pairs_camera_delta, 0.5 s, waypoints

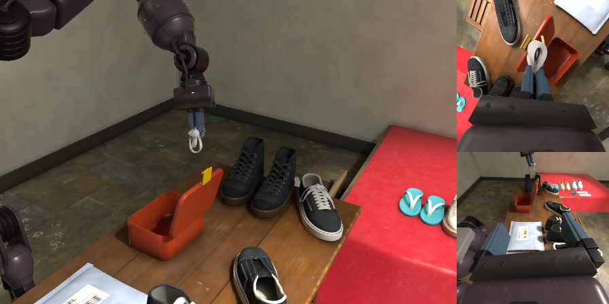R -390 124 627, 52 -21 83, 85 6 -52, 94. L -79 -59 1126, 7 100 1, -98 7 17, 5. Camera 1262, 5 -89 -44

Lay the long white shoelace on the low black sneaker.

R: position x=+0 y=+0 z=+0 rotation rx=+0.0 ry=+0.0 rz=+0.1 | L: position x=+87 y=+28 z=-55 rotation rx=-14.9 ry=-12.8 rz=-4.5 grip=-5
